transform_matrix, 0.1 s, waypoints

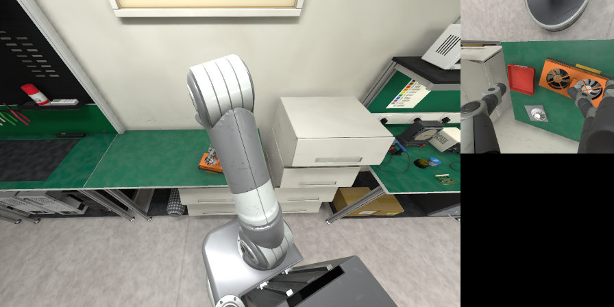R 523 -86 1025, -8 -33 -94, 40 85 -34, 123, tips 0 -74 176, 30 125 157, 0 72 178, -30 125 157. Camera 10 127 1693, 58 -25 -77, -39 -92 0
matrix: -0.911 0.405 -0.084 0.523 0.408 0.850 -0.334 -0.086 -0.064 -0.338 -0.939 1.025; gripper: 0.123; thumb: 0.000 -0.074 0.176; index: 0.030 0.125 0.157; middle: 0.000 0.072 0.178; ring: -0.030 0.125 0.157

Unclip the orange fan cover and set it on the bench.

matrix: -0.877 0.472 -0.093 0.525 0.477 0.829 -0.291 -0.083 -0.061 -0.300 -0.952 1.021; thumb: 0.000 -0.075 0.176; middle: 0.000 0.072 0.179; ring: -0.030 0.125 0.156
